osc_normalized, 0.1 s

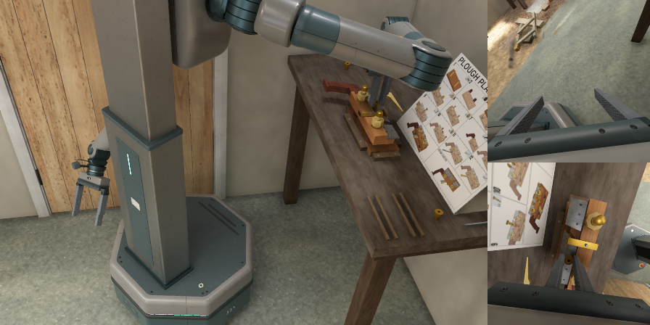R 522 -397 901, 0 0 -100, -86 51 0, 22. L -256 251 392, -56 -31 -77, -17 95 -26, 128. Base. Camera -753 -1030 1845, 53 51 -67, 71 -70 3

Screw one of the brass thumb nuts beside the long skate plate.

[0.002, 0.002, 0.000, 0.000, 0.000, 0.005, 0.50, 0.000, 0.000, 0.000, 0.000, 0.000, 0.000, -1.00, 0.000, 0.000, 0.000]
